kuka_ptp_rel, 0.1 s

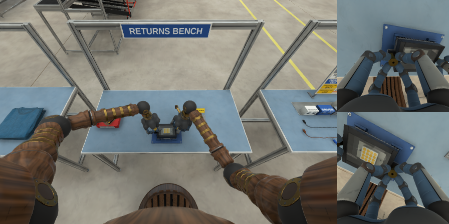R joints 42 17 -68 92 25 -94 138, 591 -81 87, 0 17 -98, -33 -93 -16, 21, tips 0 -21 179, 20 0 178, 0 19 176, -20 0 178. L joints 44 58 -113 93 59 -63 -156, 591 101 86, 0 -17 -99, 81 -57 10, 22, tips 0 22 179, 20 0 178, 0 -20 177, -21 1 179. Torso joints 652. Base. Camera 108 1 1025, 56 0 -83, -1 -100 0

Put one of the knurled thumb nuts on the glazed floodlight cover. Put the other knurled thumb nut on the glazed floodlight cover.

R: PTP_REL {A1 -1.71, A2 -0.92, A3 2.70, A4 0.03, A5 -1.07, A6 -0.44, A7 8.65}
R: GRIP(19.1)
R: SET_thumb({thumb_x 0.0, thumb_y -2.5, thumb_z 1.1})
R: SET_index({index_x 3.7, index_y -0.7, index_z 1.5})
R: SET_middle({middle_x 0.2, middle_y 2.6, middle_z 1.1})
R: SET_ring({ring_x -4.5, ring_y 0.1, ring_z 2.1})
L: PTP_REL {A1 0.04, A2 0.07, A3 -0.08, A4 0.08, A5 -0.01, A6 0.13, A7 -0.74}
L: GRIP(24.4)
